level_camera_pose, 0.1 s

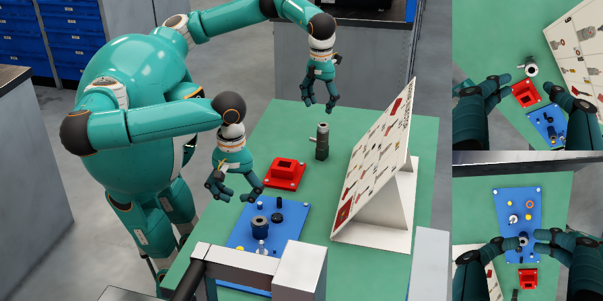R -33 760 929, 0 100 -1, -94 0 35, 19, tips 0 -20 128, 12 16 129, -12 16 129. L 215 763 1344, 0 100 -1, 61 -1 -79, 51, tips 0 34 145, 12 -34 147, -12 -34 147. Base. Camera 1849, -4 56 83, 100 7 0
R492690482500600499406500535019t500500500i500500500m500500500 L554691586500600499561499421051t500500500i500500500m500500500 B500500500

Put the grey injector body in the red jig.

R492690482500600499406500535017t500501502i500502502m500502502 L556696586500600499559499419042t500492499i500506499m500506499
